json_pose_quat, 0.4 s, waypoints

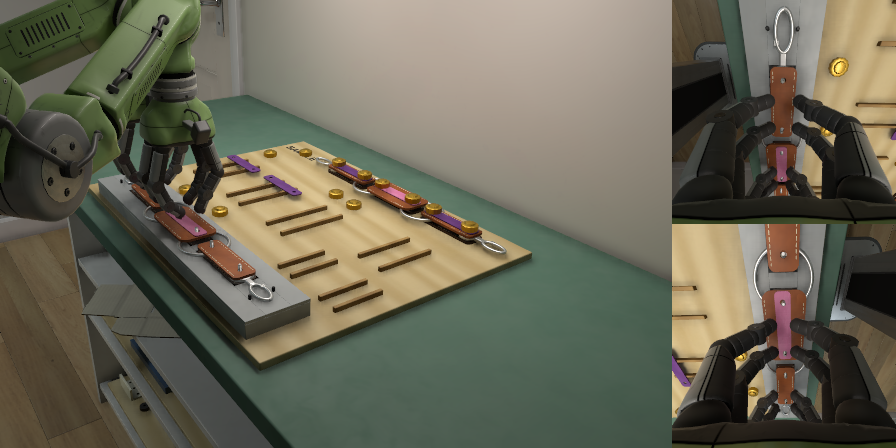R 313 -4 77, 0 0 -100, -100 0 0, 13, tips 19 -15 147, 18 15 146, -18 15 147, -18 -15 147. L 316 123 76, 0 0 -100, 100 -1 0, 19, tips 19 17 147, 18 -18 147, -18 -17 147, -18 18 146. Base. Camera -7 -791 442, 54 72 -43, 81 -59 2
{"right": {"position": [0.313, -0.004, 0.077], "rotation": [0.000, -0.707, 0.707, 0.000], "gripper": 0.013, "thumb": [0.019, -0.015, 0.147], "index": [0.018, 0.015, 0.146], "middle": [-0.018, 0.015, 0.147], "ring": [-0.018, -0.015, 0.147]}, "left": {"position": [0.316, 0.123, 0.076], "rotation": [0.000, 0.711, 0.703, 0.000], "gripper": 0.019, "thumb": [0.019, 0.017, 0.147], "index": [0.018, -0.018, 0.147], "middle": [-0.018, -0.017, 0.147], "ring": [-0.018, 0.018, 0.146]}, "base": [0.000, 0.000, 0.000]}

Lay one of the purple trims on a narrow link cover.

{"right": {"position": [0.373, 0.022, 0.080], "gripper": 0.014, "index": [0.018, 0.016, 0.147], "ring": [-0.018, -0.015, 0.146]}, "left": {"position": [0.374, 0.150, 0.080], "rotation": [-0.001, 0.711, 0.703, 0.000], "gripper": 0.011, "thumb": [0.019, 0.013, 0.145], "index": [0.018, -0.013, 0.145], "middle": [-0.018, -0.011, 0.145], "ring": [-0.018, 0.012, 0.145]}}
